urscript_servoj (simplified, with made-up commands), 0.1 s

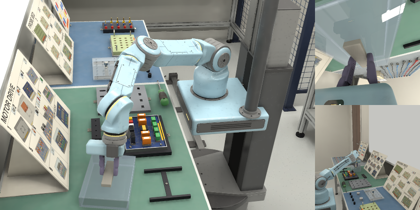R joints -28 70 66 52 -81 78 -25, 518 574 58, 7 30 -95, -97 23 0, 27. Torso joints 420. Base. Camera 562 1447 852, -16 -83 -54, -99 16 4
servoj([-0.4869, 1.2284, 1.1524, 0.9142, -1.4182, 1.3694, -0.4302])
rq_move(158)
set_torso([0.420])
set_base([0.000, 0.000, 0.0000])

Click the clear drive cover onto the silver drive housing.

servoj([-0.4877, 1.2243, 1.1523, 0.9111, -1.4153, 1.3748, -0.4351])
rq_move(255)
set_base([0.000, 0.000, 0.0001])
